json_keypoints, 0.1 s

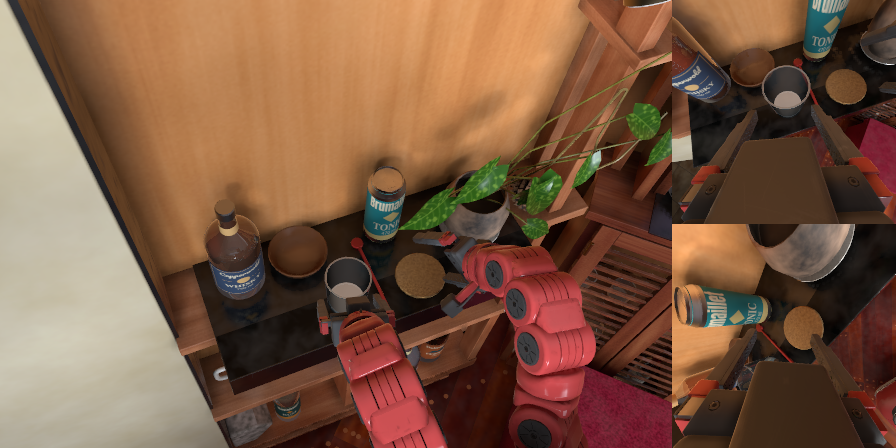R 756 -166 96, 60 11 -79, -71 -38 -60, 80. L 729 4 100, 65 -16 -74, -25 -97 -1, 80. Camera 329 210 1054, 49 -21 -85, -37 -93 2
{"right": {"points": [683.4, -179.6, 190.2, 791.4, -147.4, 125.3, 720.6, -185.6, 65.8]}, "left": {"points": [650.6, 23.8, 188.9, 716.0, -44.3, 99.6, 741.1, 52.5, 100.1]}}

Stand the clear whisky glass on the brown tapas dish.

{"right": {"points": [683.8, -179.9, 189.9, 791.7, -147.7, 124.9, 720.9, -185.9, 65.5]}, "left": {"points": [685.5, 9.0, 151.1, 749.8, -60.3, 61.8, 776.4, 36.1, 62.2]}}
